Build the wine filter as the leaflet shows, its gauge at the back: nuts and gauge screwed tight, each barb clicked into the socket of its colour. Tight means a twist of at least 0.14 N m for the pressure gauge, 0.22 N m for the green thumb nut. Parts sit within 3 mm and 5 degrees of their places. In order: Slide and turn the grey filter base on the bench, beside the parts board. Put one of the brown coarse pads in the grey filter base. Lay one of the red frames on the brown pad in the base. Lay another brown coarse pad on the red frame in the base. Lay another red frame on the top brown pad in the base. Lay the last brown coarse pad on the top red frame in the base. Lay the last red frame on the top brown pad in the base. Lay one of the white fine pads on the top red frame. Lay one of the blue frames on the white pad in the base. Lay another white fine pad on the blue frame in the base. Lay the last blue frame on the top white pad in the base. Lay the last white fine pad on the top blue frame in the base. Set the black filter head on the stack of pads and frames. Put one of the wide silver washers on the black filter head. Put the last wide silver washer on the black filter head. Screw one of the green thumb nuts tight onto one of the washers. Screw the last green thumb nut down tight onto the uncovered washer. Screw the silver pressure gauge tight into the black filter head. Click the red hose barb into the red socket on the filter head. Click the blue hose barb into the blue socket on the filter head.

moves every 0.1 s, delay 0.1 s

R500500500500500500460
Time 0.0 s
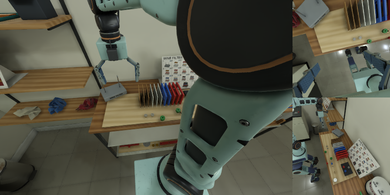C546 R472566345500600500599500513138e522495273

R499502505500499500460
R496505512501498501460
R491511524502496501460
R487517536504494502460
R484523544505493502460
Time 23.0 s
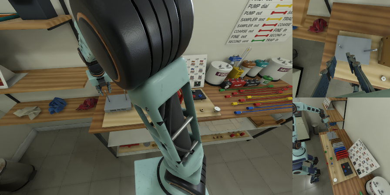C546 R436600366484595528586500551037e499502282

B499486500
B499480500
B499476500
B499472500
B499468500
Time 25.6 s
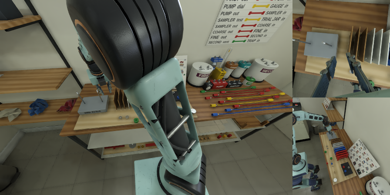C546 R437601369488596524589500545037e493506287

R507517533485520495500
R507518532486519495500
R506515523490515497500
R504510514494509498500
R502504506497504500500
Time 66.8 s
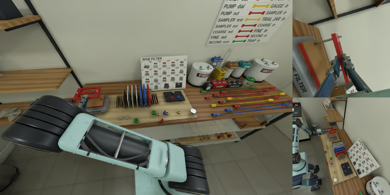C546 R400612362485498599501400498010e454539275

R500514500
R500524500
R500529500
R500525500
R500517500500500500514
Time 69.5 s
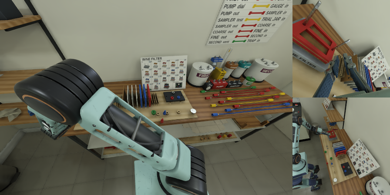C546 R423615362520547586545418535017e471521286

R530494522478519517500
R529494522479519516500
R529494521479519516500
R528495521479519516500
R529495521479519517500
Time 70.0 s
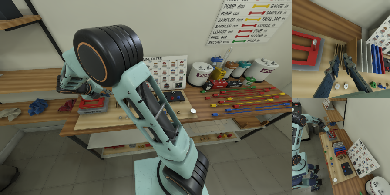C546 R439612374525583550579453538017e489513299

R529496521478519517500
R529497521478519517500
R528499521479518516500
R525500519482516514500
R518500513487512510500
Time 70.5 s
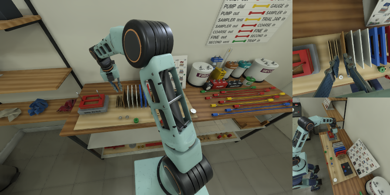C546 R454611385507599509598492518017e504515315

R511500508491508507500
R505500503
R502501501499501501500
hold
hold
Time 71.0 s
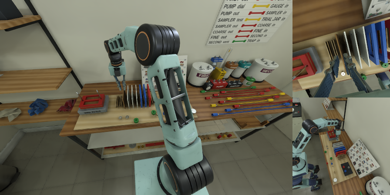C546 R457611388500600500599500511017e508517319

R500504500
R500508500
R500515500
R500520500
R500521500
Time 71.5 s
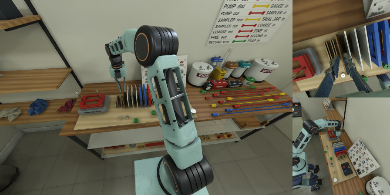C546 R457617388501600500599499511017e507519321

R501520500
R501516500
R500510500
R500505500
hold
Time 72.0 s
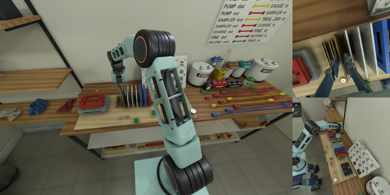C546 R458624387501600500599499511017e506521322

hold
R500500500500500500483
hold
hold
hold
hold
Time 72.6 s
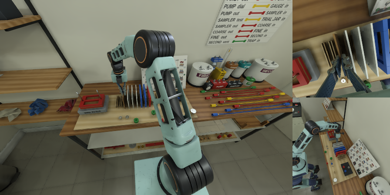C546 R458625388501600500599499511004e506521322

hold
hold
hold
R500492500
R500483500
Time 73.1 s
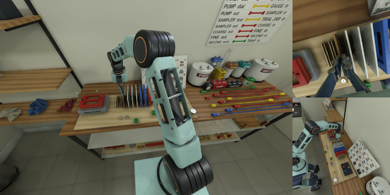C546 R458624387501600500599499511004e506520322

R498472499502499498500
R494466497504497496500
R487468494509492493500
R480475491514487489500
R474483488518484485500
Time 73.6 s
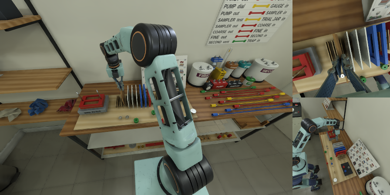C546 R454609386507599511598491519004e502515313

R471488487520482484500
R470491486521481483500
R470491487522481483500
R469492487521480483500
R469493487521480484500e477504479
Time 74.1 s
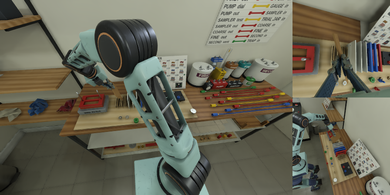C546 R438602379525582552578451539004e488513298

R470492487521481484500
R470492486521481484500
R469493486521481484500
R469493487522481484500
R468495487522481484500
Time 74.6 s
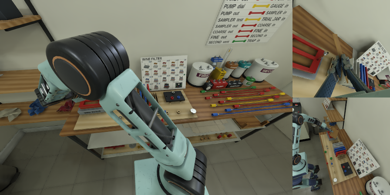C546 R421598372519546587543417535004e475517286

R469498487521481484500
R469503486521481484500
R470507486520482484500
R475512489517485487500
R482515492512488491500
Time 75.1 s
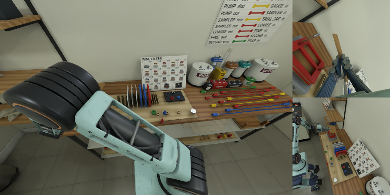C546 R404599364494507600507401508004e462528279

R490513496507493495500
R496510498503497498500
hold
hold
hold
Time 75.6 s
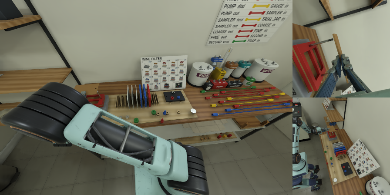C546 R400604362485498599501400498004e458533278

R500503500
R500506500
R500508500
R501510500
R500513500
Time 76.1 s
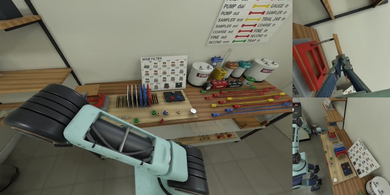C546 R400607362485498599501400499004e457535278

R500514501
R500512501
R500509500
R500505500
hold
